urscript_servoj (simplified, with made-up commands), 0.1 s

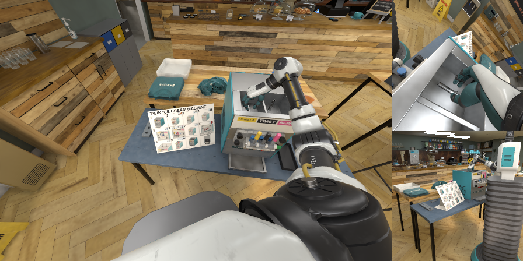R joints 32 54 82 80 -100 -62, 460 -484 1076, 3 -10 -100, 45 89 -7, 23, tips 15 28 125, 24 66 125, 6 66 125, -10 40 66, -22 39 60. Torso joints 448. Base. Head -20 52. Camera 62 -32 1544, 58 -21 -79, -34 -94 0
servoj([0.5510, 0.9384, 1.4360, 1.3962, -1.7370, -1.0806])
rq_move(194)
set_thumb([0.015, 0.028, 0.125])
set_index([0.024, 0.066, 0.125])
set_middle([0.006, 0.066, 0.125])
set_ring([-0.010, 0.040, 0.066])
set_little([-0.022, 0.039, 0.060])
set_torso([0.448])
set_base([0.000, 0.000, 0.0000])
set_head([-0.3493, 0.9021])

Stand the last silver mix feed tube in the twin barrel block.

servoj([0.5379, 0.9388, 1.4383, 1.3966, -1.7246, -1.0842])
set_index([0.024, 0.065, 0.125])
set_middle([0.006, 0.066, 0.126])
set_ring([-0.010, 0.039, 0.065])
set_little([-0.021, 0.039, 0.059])
set_base([0.000, 0.000, 0.0001])
